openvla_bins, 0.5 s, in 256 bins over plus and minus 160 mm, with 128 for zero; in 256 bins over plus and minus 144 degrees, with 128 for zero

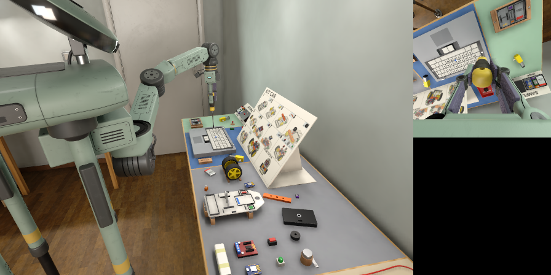R 28 -208 1237, 5 90 44, 20 -44 87, 31. Base. Camera 555, -5 -90 -44

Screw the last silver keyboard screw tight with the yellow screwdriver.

129 129 130 130 167 147 46 128 128 128
